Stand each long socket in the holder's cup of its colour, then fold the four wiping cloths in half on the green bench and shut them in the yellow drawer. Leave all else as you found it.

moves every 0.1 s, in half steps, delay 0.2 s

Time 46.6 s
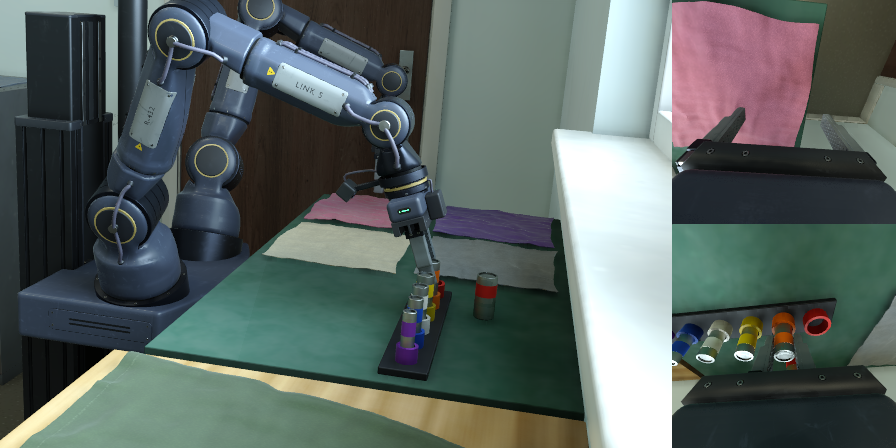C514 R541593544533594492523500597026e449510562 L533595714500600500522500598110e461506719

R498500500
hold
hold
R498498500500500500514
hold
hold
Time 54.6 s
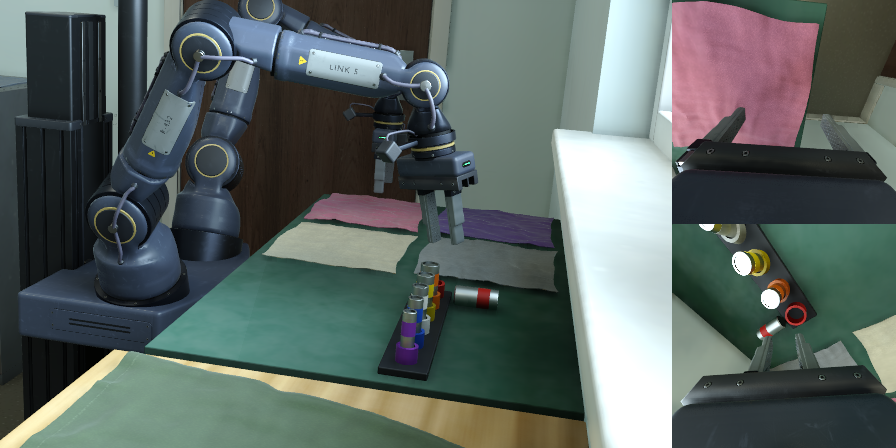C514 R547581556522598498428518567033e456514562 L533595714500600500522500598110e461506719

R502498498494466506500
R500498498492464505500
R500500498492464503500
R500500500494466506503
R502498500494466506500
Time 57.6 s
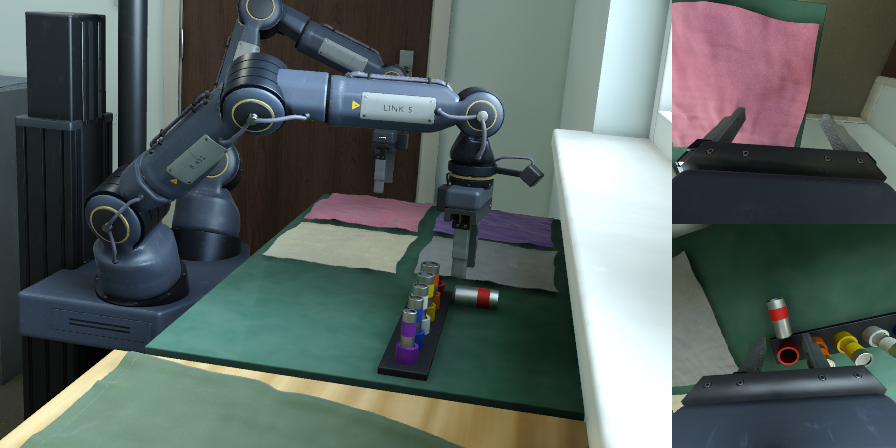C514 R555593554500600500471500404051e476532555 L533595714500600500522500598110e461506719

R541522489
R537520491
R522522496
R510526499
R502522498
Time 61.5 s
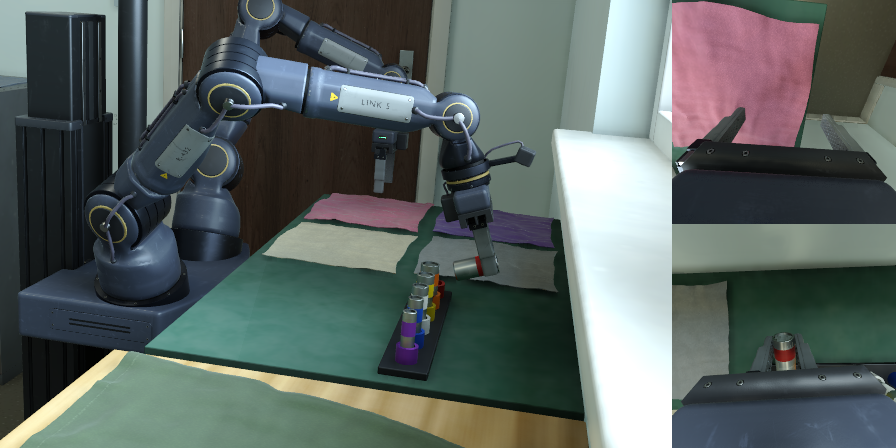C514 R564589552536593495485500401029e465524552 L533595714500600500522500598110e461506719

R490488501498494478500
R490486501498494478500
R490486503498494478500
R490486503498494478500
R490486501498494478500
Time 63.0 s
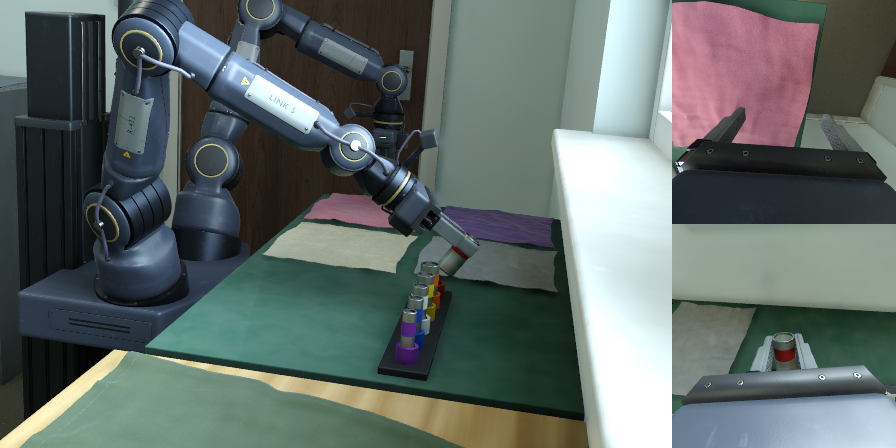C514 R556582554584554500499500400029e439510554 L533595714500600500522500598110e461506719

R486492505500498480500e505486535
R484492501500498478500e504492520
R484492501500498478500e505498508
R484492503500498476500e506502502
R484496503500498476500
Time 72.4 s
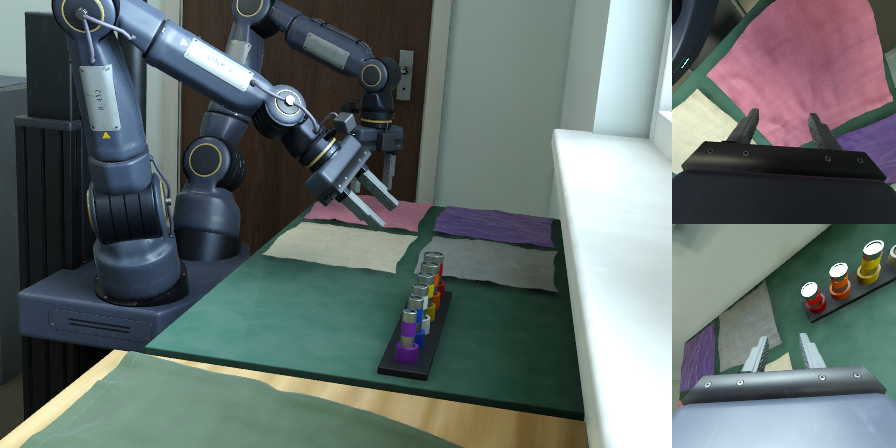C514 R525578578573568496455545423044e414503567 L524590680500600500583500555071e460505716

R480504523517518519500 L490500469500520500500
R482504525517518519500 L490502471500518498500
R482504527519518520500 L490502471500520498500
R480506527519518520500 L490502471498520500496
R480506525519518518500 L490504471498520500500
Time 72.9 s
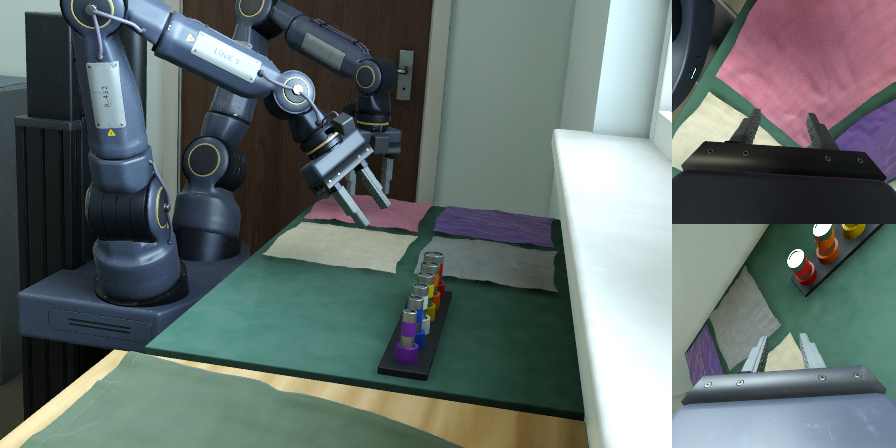C514 R521580585560580497435546440044e415501573 L522590672501600500592499539066e462505715

R482504527517518517500 L490504469500520500500
R482506525515520519500 L492502469500518500500
R482510521511522519500 L492502471500518500495
R482514519509522517500 L490504471500520500500
R482516519507524517500 L490504469500520500500
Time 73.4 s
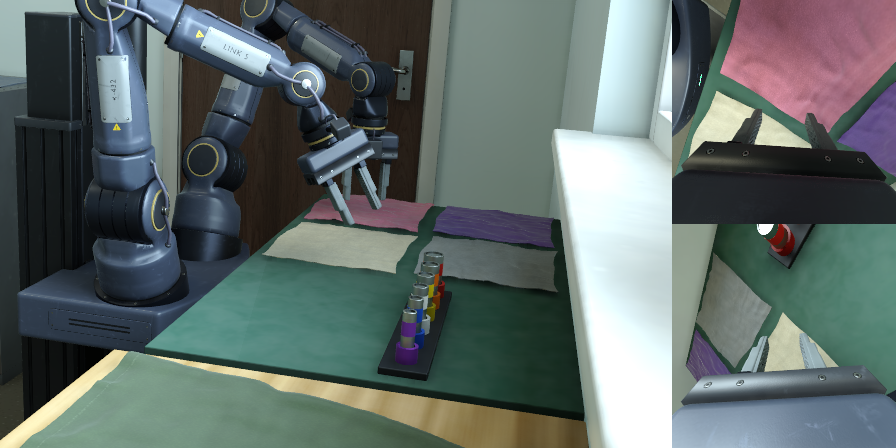C514 R517582591545589499418541460044e418500581 L520591664500600500597500522057e466505713

R482516519507526519500 L490502469500520500500
R482516519507524519500 L492502471500518500496
R482516519507524519500 L492504469500520500500
R482516519505524518500 L492504471498520500497
R482516521505524518500e524502548 L490504471498520500500
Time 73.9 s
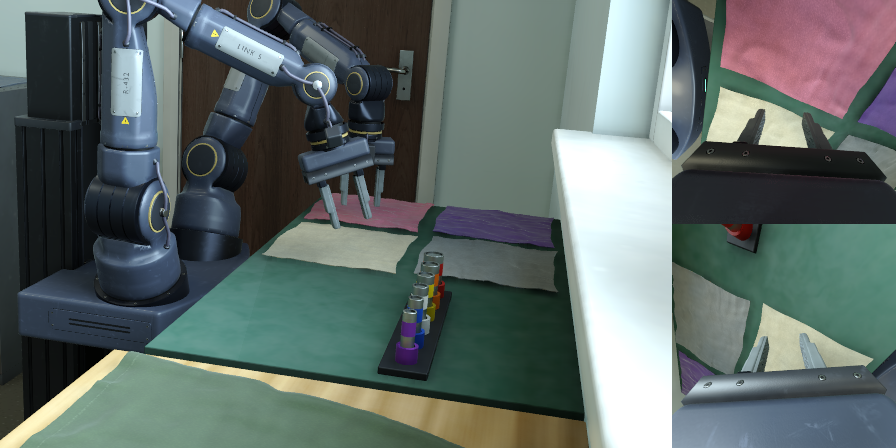C514 R512587596529596496406528482044e424499593 L518592656500600500600500504053e470506710

R484516521507524519500 L490502471500518500500
R482518521507526519500 L490502469500520500500
R482516519507526517500 L490504469500520500496
R482514519507524517500 L492506473500518500500
R485514517505522516500 L494510479500516500500
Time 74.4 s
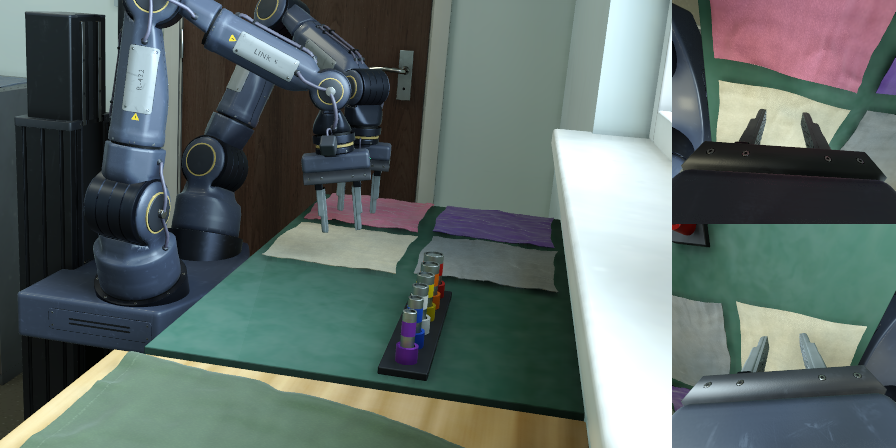C514 R508591602512599497401512506044e430500603 L516594648500600500599500486046e474506707

R487516515505520514500 L495514486500510500500
R489518513505516512500 L495518492
R491522507 L496520496
R496524504500504502500 L498520498
R498524502 L498518500
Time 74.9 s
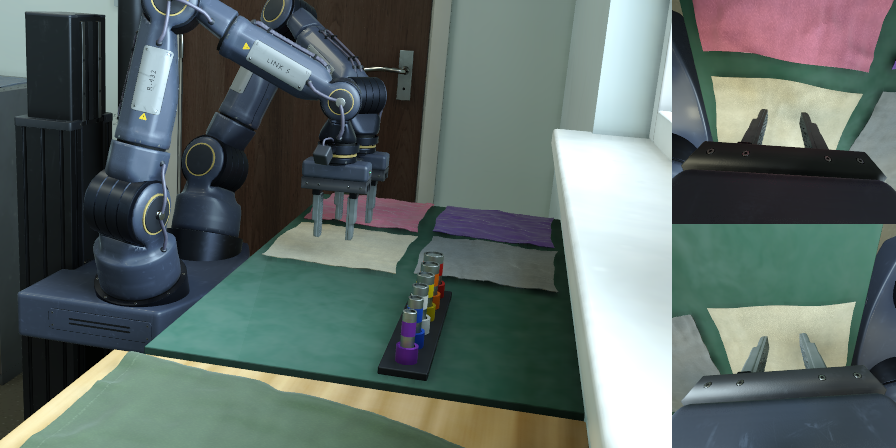C514 R506596605499600500402499521044e436502608 L515598644500600500598500478046e477507705

R498524500500500500500e513506513 L500514500
R498518500 L500510500
R498512500 L498508500
R498506500 L498504500500502498500
hold
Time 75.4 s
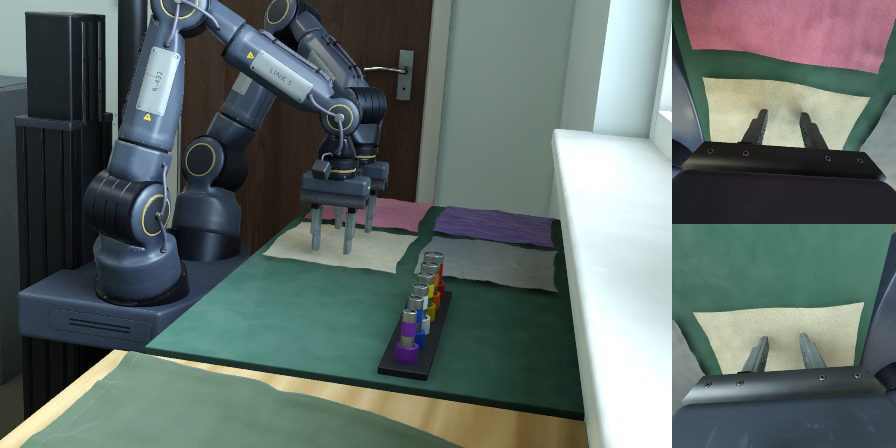C514 R505602605499600500402499522044e439503610 L515602644500600500598500478046e479508704

hold
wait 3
L496498500
hold
hold
L498498500
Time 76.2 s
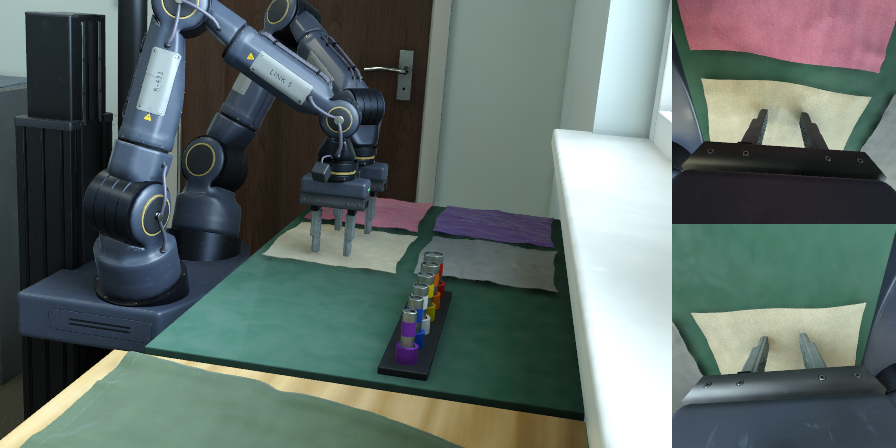C514 R505602605499600500402499522044e439503610 L515602644500600500597500477046e479508704

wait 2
R500504500 L500504500
R500510500500500498500 L500510502
R500512500 L500514502500498502500
R500510500 L498512500
R500508500 L498508500
L498508500
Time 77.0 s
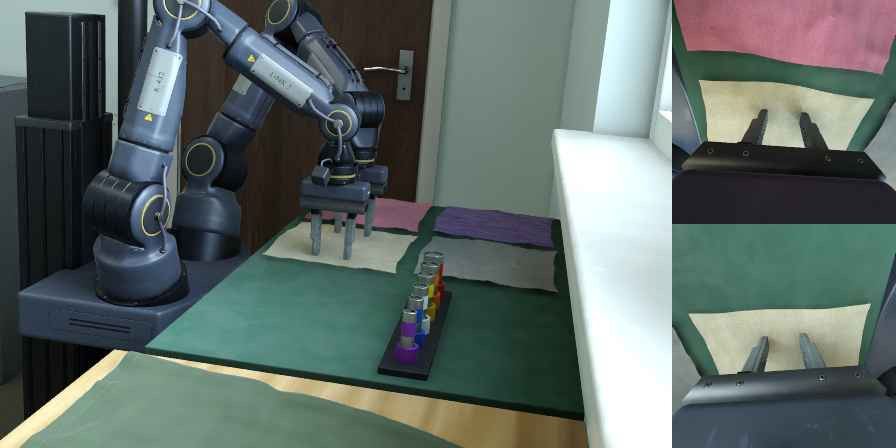C514 R506604605500600500402500522044e440503611 L515604644500600500598500478046e480508703

R500506500 L498506500
R500504500
L498504500
hold
R500502500
R500502500502500500497 L498502500500500500495
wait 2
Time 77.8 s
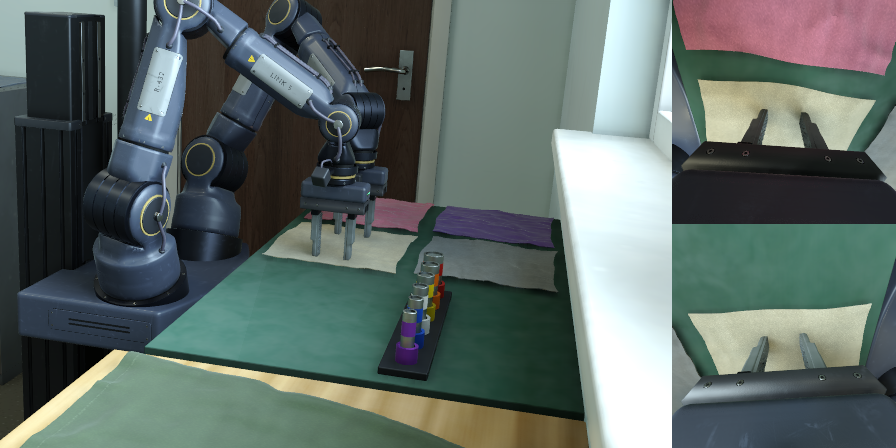C514 R506604605500600500402500522044e440503610 L515604644500600500598500478046e480508703

L498504500
R498504500500500500494 L498504500500500500494
hold
R496502500500500500494 L498502500500500500494
hold
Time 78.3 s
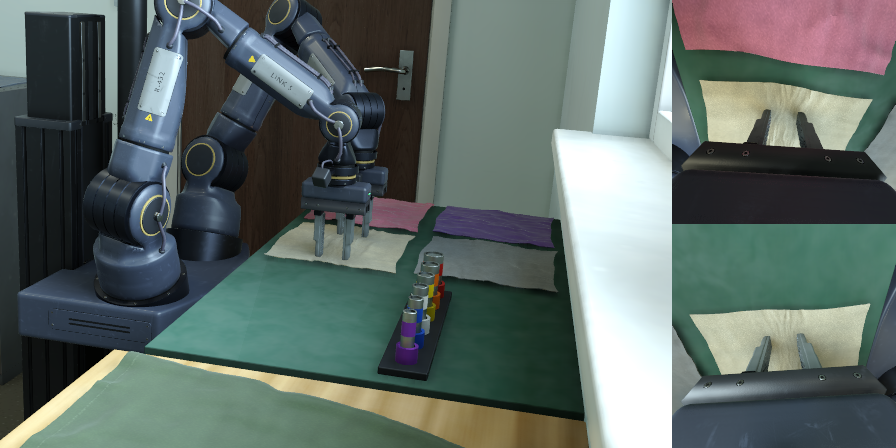C514 R506604605500600500402500522037e440503610 L515604644500600500598500478037e480508703

R496504500500500500494 L498504500500500500494
hold
R498504500500500500494 L498504500500500500494
hold
R498502498500502500494 L498502500500500500494
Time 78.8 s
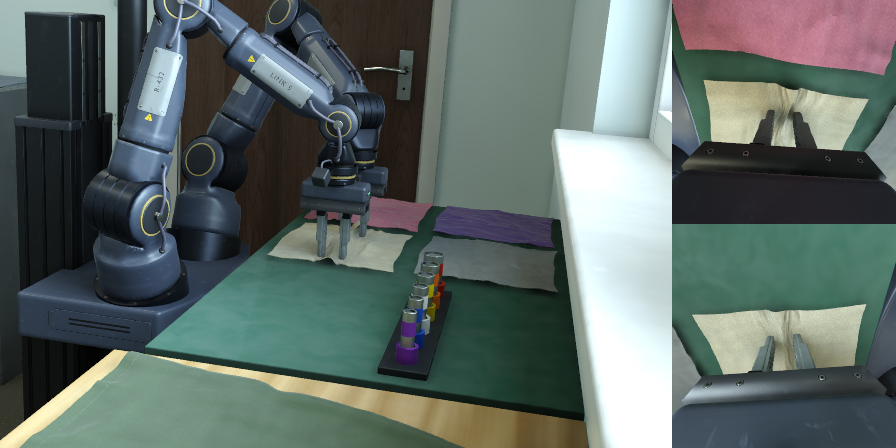C514 R506604606500600500402500522022e440503610 L515604644500600500598500478022e480508703

hold
R498504498500500500494 L498504500500500500494
hold
R498504500500500500496 L498504500500500500496
hold
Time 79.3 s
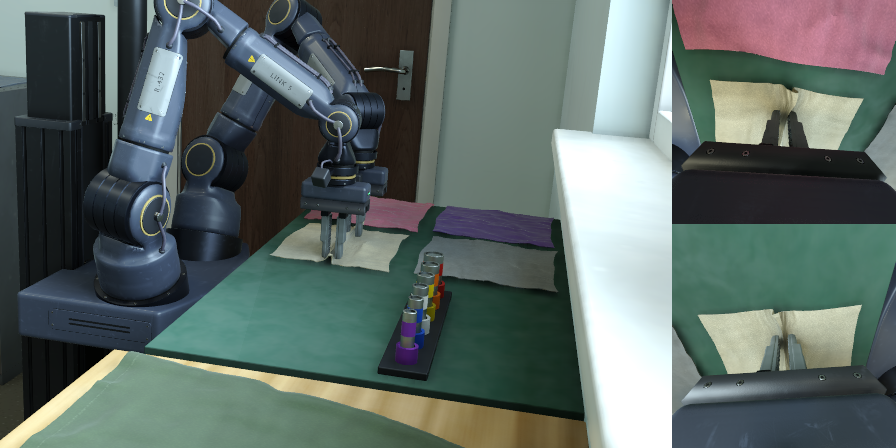C514 R506604605500600500402500522011e440503610 L515604644500600500598500478012e480508703

hold
L498502500
hold
R498502500 L498504500
hold
R498504500500500500495
hold
L498502500
hold
L498504500
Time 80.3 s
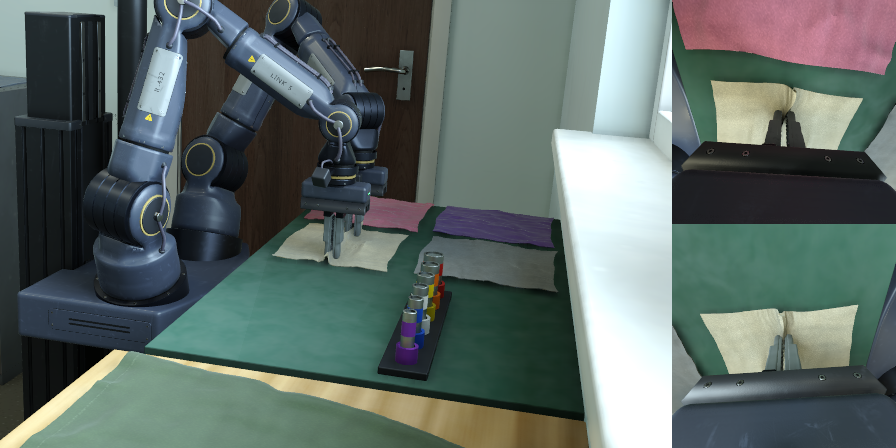C514 R506604606500600500402500522002e440503610 L515604644500600500598500478006e480508703

hold
hold
hold
hold
hold
L498502500
hold
R496502500 L498504500
hold
hold
R498504500
L498502500
hold
L498504500
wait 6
L498502500
R496502500
L498504500
hold
R498504500
hold
hold
hold
L498502500
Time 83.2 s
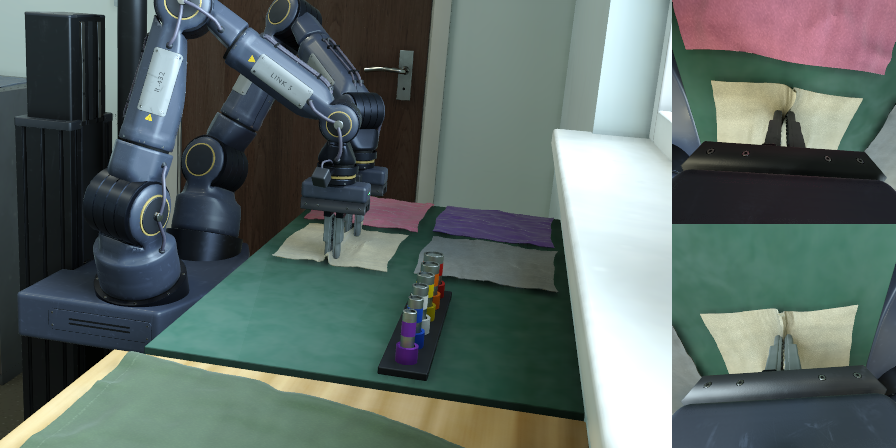C514 R506604606500600500402500522002e440503610 L515604644500600500598500478006e480508703

hold
L498504500
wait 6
R496502500 L498502500
hold
R498504500 L498504500
hold
hold
hold
hold
L498502500
hold
L498504500
hold
hold
hold
hold
hold
R496502500
R496500500 L498500500
R498496500 L498496500
R498488500 L498488500500500500495
R498480498 L498480500
R498474498 L498474500
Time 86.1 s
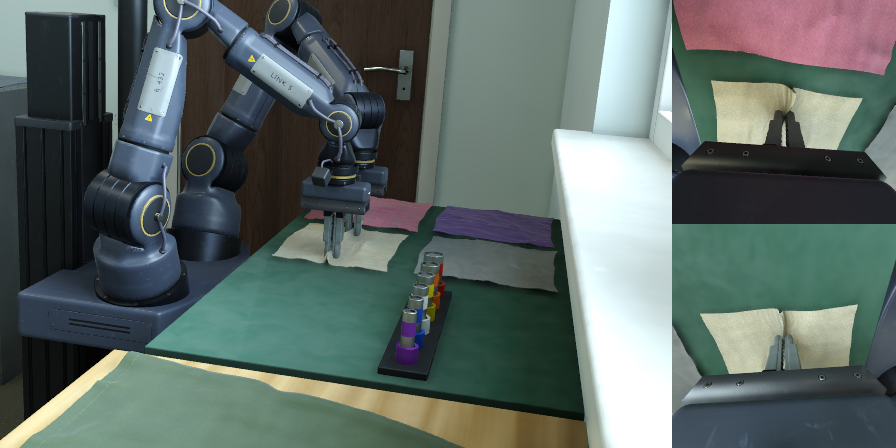C514 R506603606500600500402500522002e439503610 L515603644500600500598500478005e479508704

R498470500 L498472500
R498466500 L498468498
R498464498 L498464498
R498464496 L498462498
R498464496e488498497 L500464496
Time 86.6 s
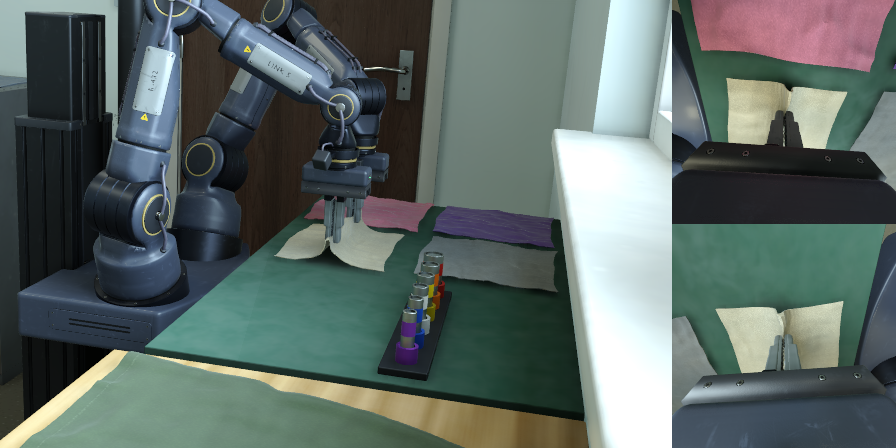C514 R506595605500600500402500522002e435501607 L515595644500600500598500478002e476507705

R500464494 L500464494
R501466492 L499464492
R501466490 L499464492
R499464490 L499464490
R499464490 L499466490500502500500
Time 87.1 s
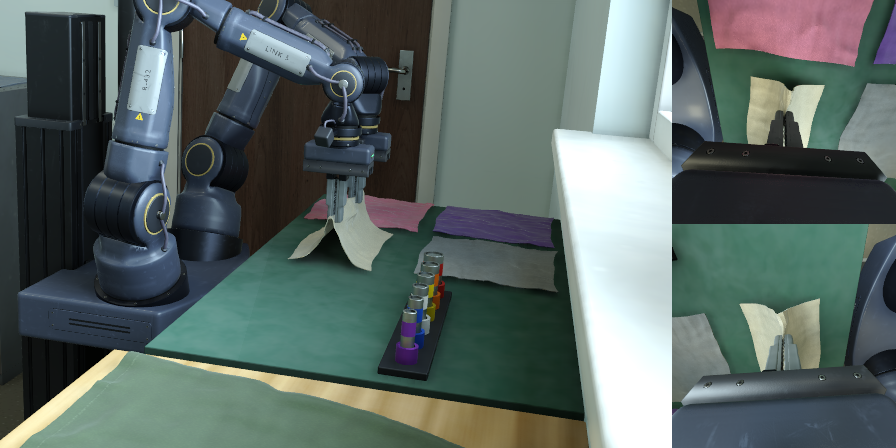C514 R506586603500600500402500522002e432501604 L515586642500600500598500478002e474506706

R501466490 L499468490
R501466490 L501468490
R501470492 L501470492
R498476494 L498474494
R498480494 L498478496
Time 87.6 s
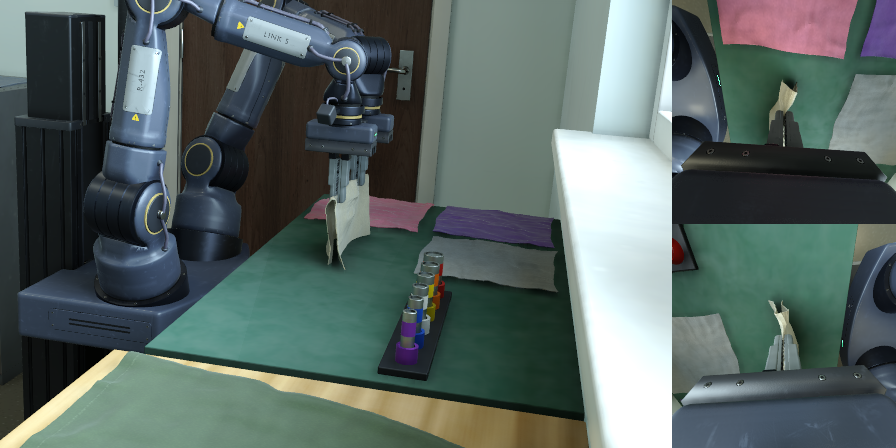C514 R507577601500600500402500522002e430500601 L516577640500600500597500477002e474506705

R498484496 L498484496
R500490498 L498490496
L498496498
R498498500
hold
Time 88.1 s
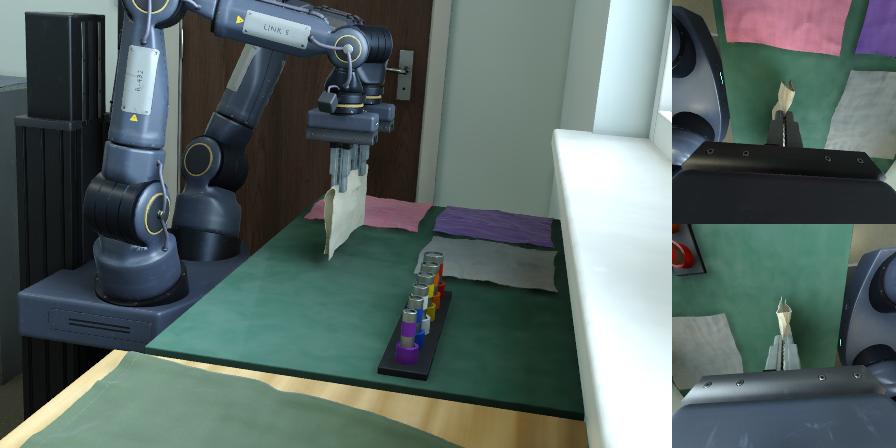C514 R507574600500600500402500522002e430500600 L516574639500600500597500477002e474506704

hold
hold
hold
hold
hold
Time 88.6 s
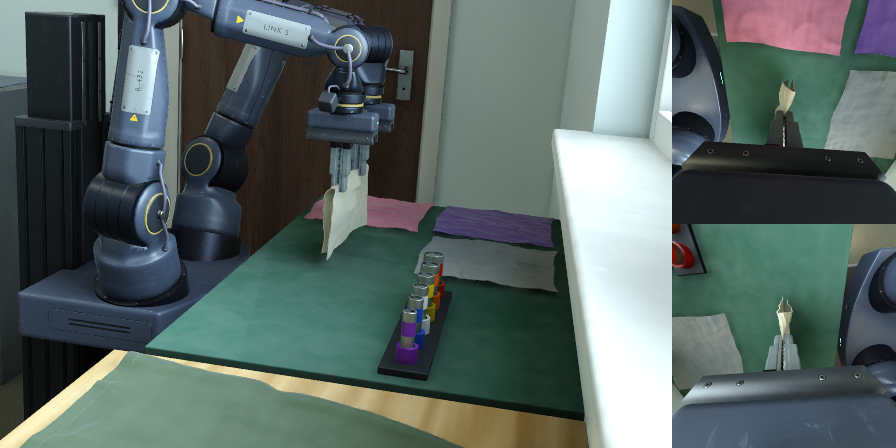C514 R507574600500600500402500522002e430500600 L516574639500600500597500477002e474506704

hold
hold
hold
hold
hold
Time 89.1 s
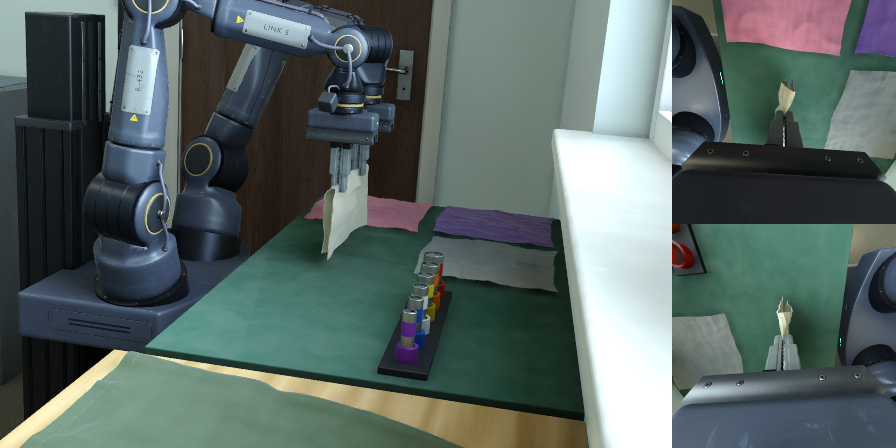C514 R507574600500600500402500522002e430500600 L516574639500600500597500477002e474506704

hold
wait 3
R498498496e501500508 L498498498
R499498492e502500506 L499498492
R499498488 L501498486
R501500482 L501500482
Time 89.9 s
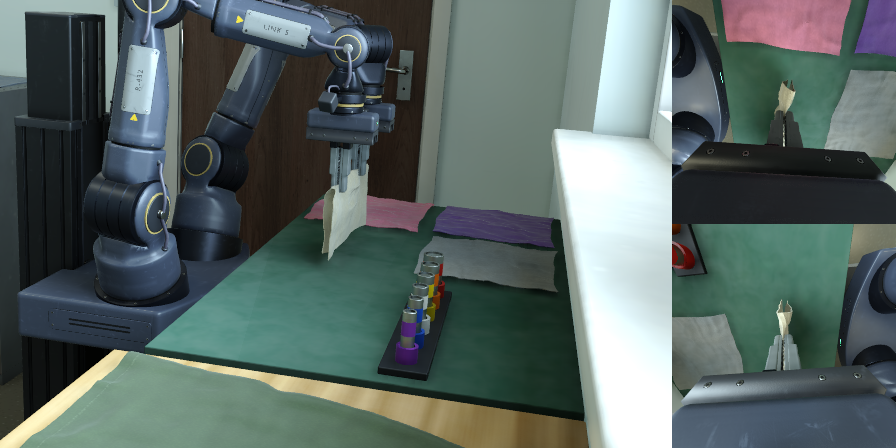C514 R507573599500600500402500522002e430500601 L516574638500600500597500477002e474506704

R502498476 L500500478
R500498472 L500498472
R501498466 L501498466
R503500462498500500500 L503498462
R503498458 L503498458
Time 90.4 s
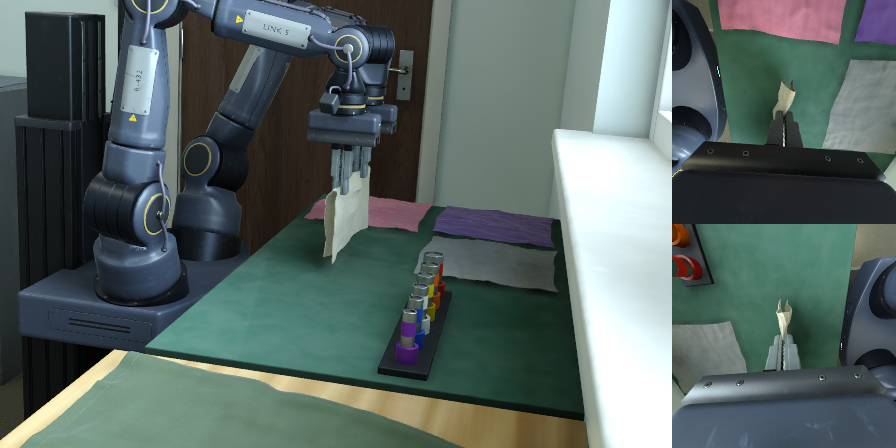C514 R508573593500600500402500522002e431500598 L517574632500600500597500477002e478507699

R502498454 L504498454
R502498450 L502498450
R504498450e513502491 L504498450
R504498452e514502495 L504498452
R504498450 L504498452
